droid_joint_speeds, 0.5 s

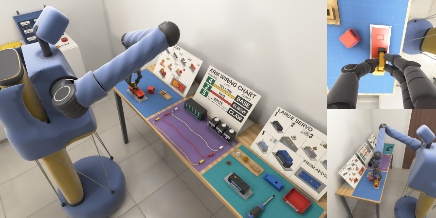R joints 113 3 -111 116 -62 14 14, 540 152 102, -3 0 -100, -99 -13 3, 5, tips 0 -14 175, 15 14 177, -15 14 177. Torso joints 607. Base. Camera 49 -1158 1154, 36 63 -69, 87 -50 0

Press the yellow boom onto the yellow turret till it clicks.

[0.02, 0.01, 0.02, 0.01, -0.01, 0.03, 0.00, 0.93, 0.000, -0.052, 0.022, 0.000, 0.043, 0.016, 0.000, 0.043, 0.016, 0.000, 0.000, 0.000, 0.000]
